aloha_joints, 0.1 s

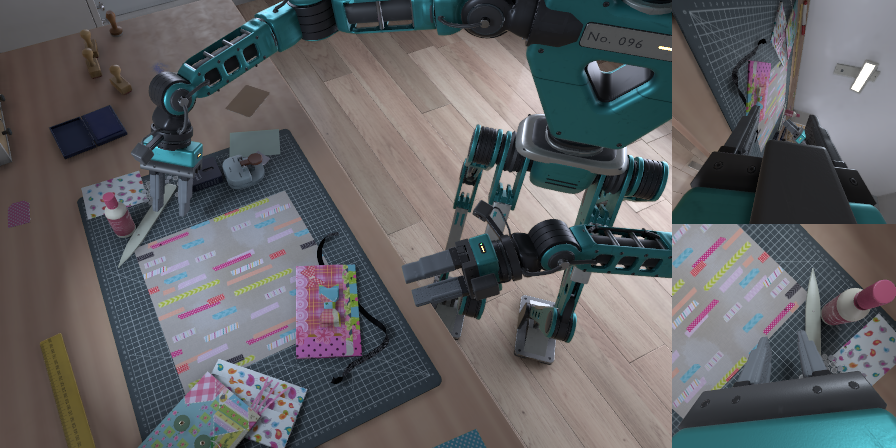R joints -4 78 5 59 -87 61 -44, 395 -698 52, 44 -3 -90, 12 -99 9, 38. L joints 46 2 -69 86 30 -29 102, 468 -233 114, 41 -86 -29, 9 -28 96, 66. Torso joints 121. Camera 921 -220 868, -56 -18 -81, -29 96 -1
[0.807, 0.035, -1.204, 1.505, 0.531, -0.504, 1.776, 0.70, -0.078, 1.356, 0.082, 1.026, -1.512, 1.065, -0.771, 0.41, 0.121]

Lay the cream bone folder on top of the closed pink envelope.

[0.807, 0.034, -1.205, 1.504, 0.532, -0.502, 1.775, 0.70, 0.250, 1.294, -0.119, 0.826, -1.592, 1.135, -0.762, 0.41, 0.121]
